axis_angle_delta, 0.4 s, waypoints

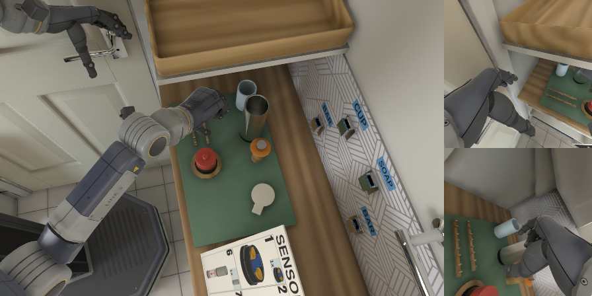R 532 61 127, 43 -6 -90, 70 65 28, 47, tips 15 5 124, 15 90 125, 7 44 75, -10 40 66, -21 39 60. L 354 226 242, 27 -34 -90, -77 -63 1, 96, tips 15 12 123, 21 -106 124, 4 -106 125, -13 -107 122, -28 -104 102. Base. Camera 410 -261 786, 15 34 -93, 93 -36 2

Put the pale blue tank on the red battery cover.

right position: 4.3 4.5 -1.0; rotation: -0.45 -0.42 0.79 33.1; gripper: 4.3; thumb: 0.0 0.2 0.0; index: 0.0 -0.3 0.0; middle: 0.0 0.0 -0.1; ring: 0.0 0.0 0.0; little: 0.0 0.1 -0.1
left position: 0.0 0.0 0.0
base: 0.0 0.0 0.0
